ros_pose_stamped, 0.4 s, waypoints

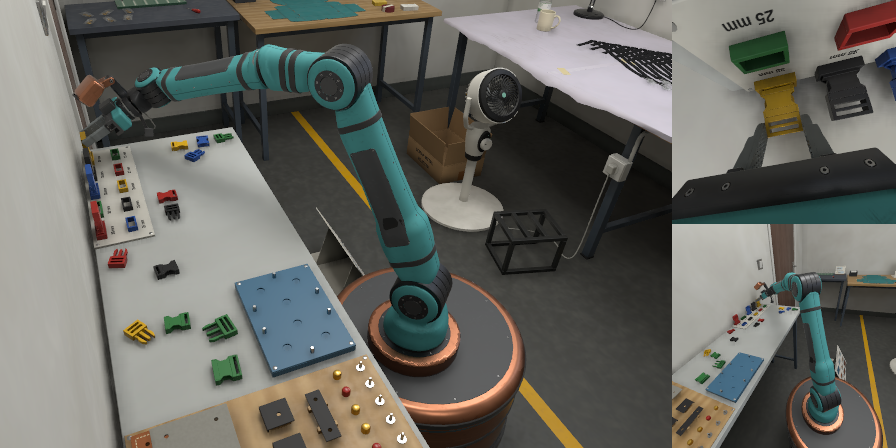R 470 -839 927, 79 -36 -49, 41 91 0, 47. Base. Camera 1007 482 1632, -61 -51 -60, -66 75 4
pose: {position: {x: 0.4703, y: -0.8389, z: 0.9266}, orientation: {x: 0.181, y: 0.845, z: -0.105, w: 0.493}}
gripper: {position: 0.0465}
base: {forward: 0.0000, left: 0.0000, turn_left: 0.000}

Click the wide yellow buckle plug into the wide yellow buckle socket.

pose: {position: {x: 0.4703, y: -0.8388, z: 0.9213}, orientation: {x: 0.180, y: 0.843, z: -0.110, w: 0.495}}
gripper: {position: 0.0365}
base: {forward: 0.0000, left: -0.0001, turn_left: 0.000}
